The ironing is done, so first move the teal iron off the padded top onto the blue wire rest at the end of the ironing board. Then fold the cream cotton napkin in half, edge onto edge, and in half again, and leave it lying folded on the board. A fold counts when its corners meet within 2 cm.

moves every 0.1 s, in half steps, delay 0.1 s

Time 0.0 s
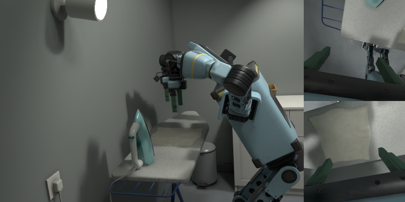C514 R518611710500600500471500404110e563571770 L521598606499600500529500596110e578565559

hold
L498502501
L493506504502502501500
L486514510505508503500
L475526517507512504500e475522490
L466536521510514506500e465534486
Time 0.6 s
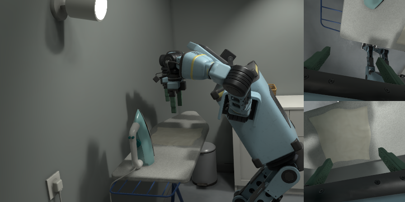C514 R518611710500600500471500404110e563571770 L519600607498600502531499595110e577566558

L458544528515518509500e461544483
L453550533518522512500e458554482
L450556540522522515500e458564480
L447560543525522516500e460572480
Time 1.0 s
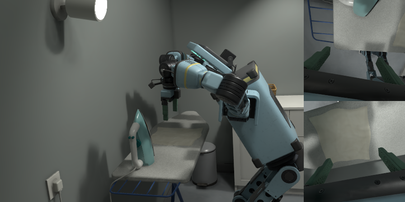C514 R518611710500600500471500404110e563570770 L511609613493599512544493589110e568574555

L447562543528520520500e465584478
L448562540533518522500e475598475
L449558536534516526500e486602477
L452554529534512528500e498606478
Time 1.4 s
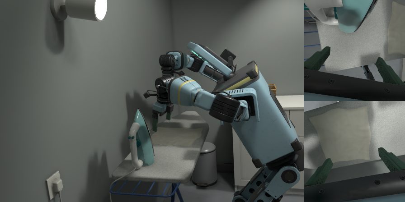C514 R518611710500600500471500404110e563571770 L499622622483593533559482579110e561592551

L456550520533506531500e511608480
L458546505531500531500e524608481
L463540491527496532500e538602486
L469536475523492533500e553592488
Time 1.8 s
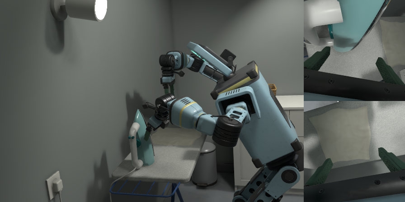C514 R518611710500600500471500404110e563570770 L489633626467577555568479570110e563614547

L474530463519488532500e562578490
L480526454512484532500e563566496
L484522448508484531500e567556497
L490518445505484528500e566544499
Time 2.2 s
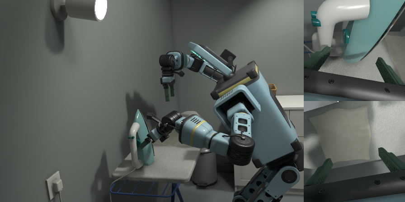C514 R518611710500600500471500404110e563571770 L483641619446559561566485573110e575631545

L496516443502484522500e562534500
L499510447499484519500e554526502
L502508454498486515500e546518502
L504506466497490513500e536510503
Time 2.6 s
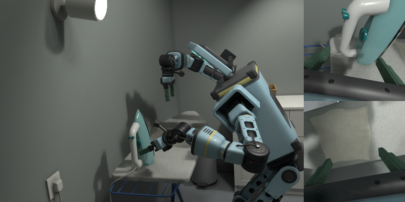C514 R518611709500600500471500404110e563571770 L482644607430546554559495580110e588639545

L503504479498494509500e523506502
L501500489
L501502496
hold
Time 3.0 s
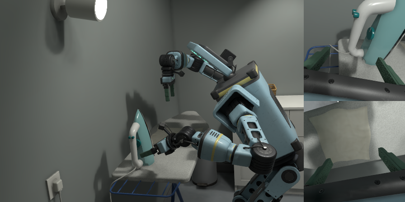C514 R518611710500600500471500404110e563571770 L483645602424542550555500583110e594641546

hold
hold
L500500500500500500460
L500500500500500500460
L500500500500500500460
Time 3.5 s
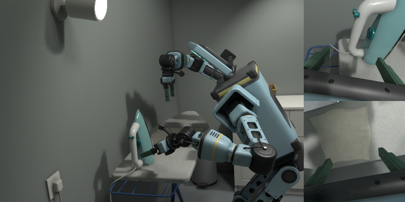C514 R518611710500600500471500404110e563571770 L483645602424542550555500583103e594641546

L500500500500500500467
hold
hold
hold
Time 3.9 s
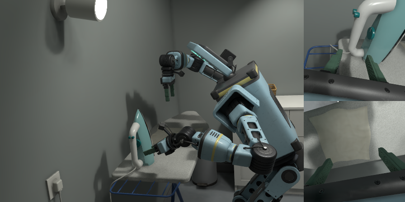C514 R518611710500600500471500404110e563571770 L483645602424542550555500583056e594641546

hold
L495502503500498500500
L486508510500496500500
L473514517500492500500
L461522525500486500500
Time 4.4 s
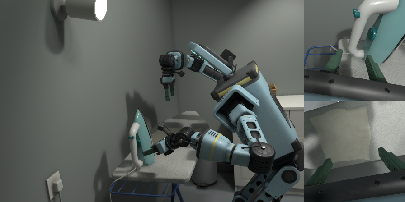C514 R518611710500600500471500404110e563571770 L481646603423542548554500584056e592640545

L450528532500482500500
L445530535500482500500
L446530531502482499500
L449528528502482499500
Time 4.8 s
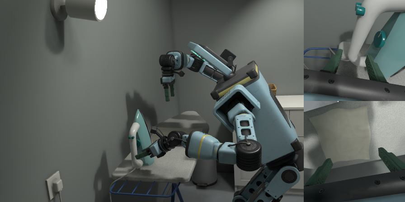C514 R518611710500600500471500404110e563570770 L470652610418542538542500591056e581636545

L456524522500484500500e432458509
L465518515500488500500
L474514511500492500500
L481510507500494500500
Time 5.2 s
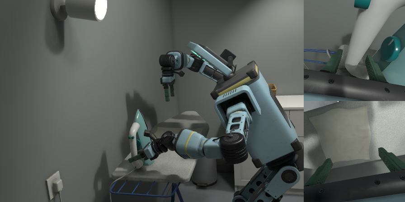C514 R518611710500600500471500404110e563570770 L461656614414542530533500595056e567628546

L486506504499496498500e479482506
Le490492503
L498502501e496496501
L500502500500500500500e498496501
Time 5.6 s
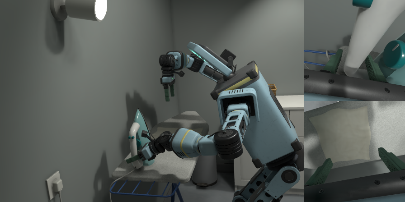C514 R518611710500600500471500404110e563571770 L458657614414542527530500595056e563624548

hold
hold
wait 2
L500500500500500500460
L500500500500500500460
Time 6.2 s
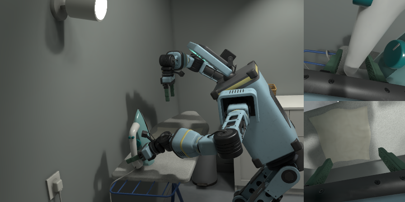C514 R518611710500600500471500404110e563571770 L458657614414542527530500595056e562623548

L500500500500500500460
L500500500500500500460
hold
hold
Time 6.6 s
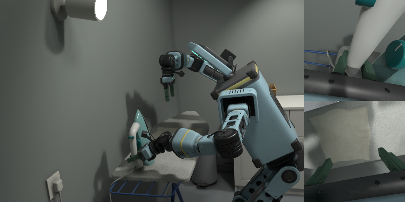C514 R518611709500600500471500404110e563571770 L458657614413542527530501595030e562623548

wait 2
L503494503
L502484501
L502472493504500499500e494414500
L502460483e494368502
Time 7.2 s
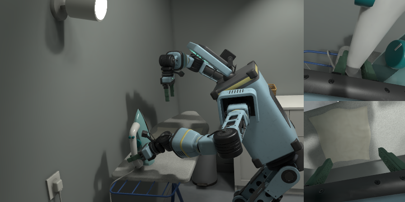C514 R517612709500600500471500404110e563571770 L458657613413543526530502595030e562622547

L503456464e508374506
L507462440507500496500e526404506
L508472421e539434500
L506480414e544458495
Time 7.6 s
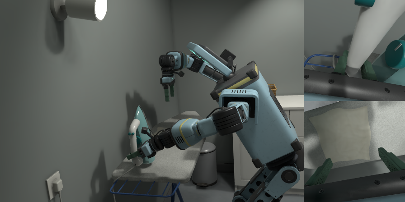C514 R517612710501600500471500404110e563570770 L459649604413542527532503595030e567596548

L506490412e540478494
L505492410
L506498412
L506504414
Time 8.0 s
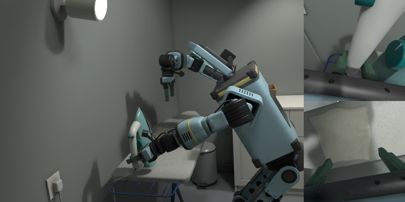C514 R517611709500600500471500404110e563570770 L460648587413542528532503595030e573593546

L506510420
L506516428
L506524443
L506528459
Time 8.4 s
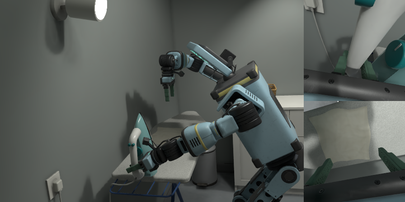C514 R517611709500600500471500404110e563570770 L462652568413542527531503595030e579599544

L504522476
L504514491509498496500
L504506499
hold
